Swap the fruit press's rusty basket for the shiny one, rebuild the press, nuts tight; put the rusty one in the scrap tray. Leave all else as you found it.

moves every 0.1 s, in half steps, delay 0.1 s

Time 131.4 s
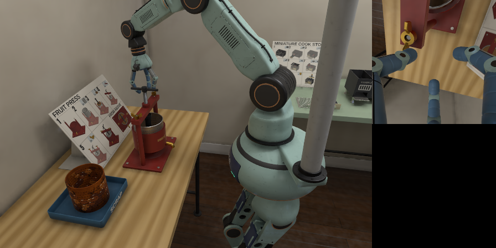C531 R455613515514598490417517553057t500466645i533519646m468519647e512517475

R520500468
R507498463t500494501
R491498463t500494501
R478500469t500495501
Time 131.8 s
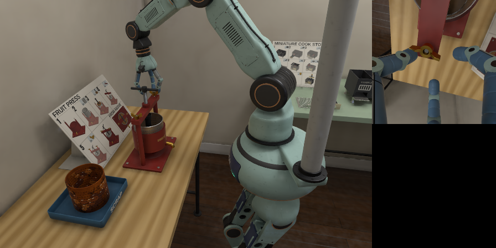C531 R459613509514599490417517553058t500464646i533519646m468519647e514514471

R468502480t500497501
R463502493
R463502509t500501500
R469502522
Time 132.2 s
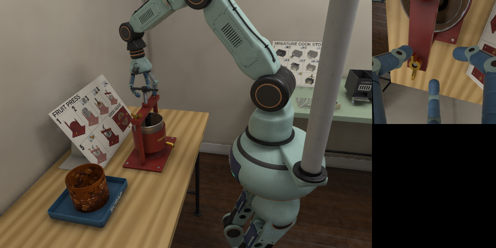C531 R453613505515598490417518553062t500458648i533519646m468519647e510516470

R481500533t500504499
R495500538t500505499
R510500535t500506499
R522502531
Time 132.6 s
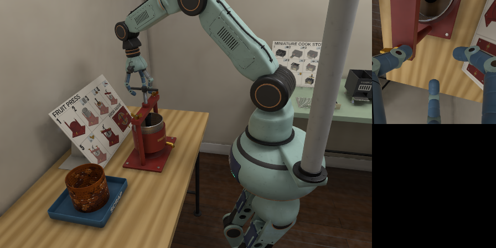C531 R449614512515598490417518553061t500459647i533519646m468519647e507521475

R532500520t500504499
R540500506
R538500489t500499500
R530500475t500497501
